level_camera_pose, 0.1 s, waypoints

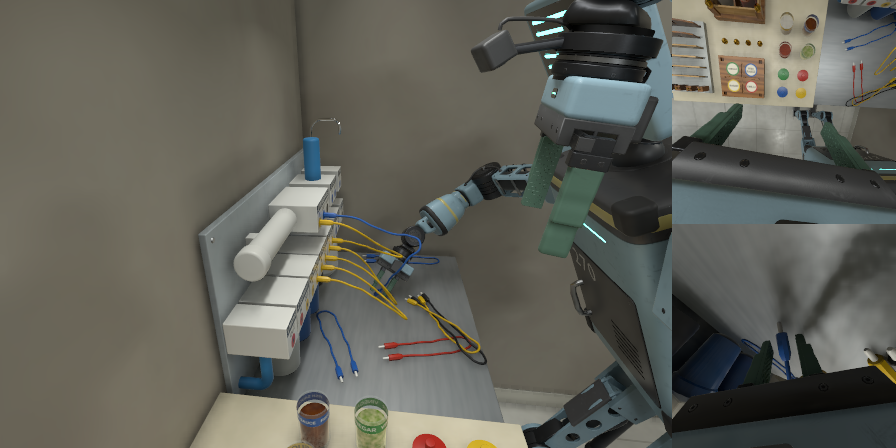R 119 664 1039, -56 73 -39, 82 53 -19, 32. L 192 132 331, -13 99 4, 32 0 95, 110. Base. Camera 693, -1 38 93, 100 3 0
R530666510444573461582553481032 L548533333487599504532500595110 B500500500

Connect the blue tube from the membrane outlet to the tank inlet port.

R530666510444573461582553481000
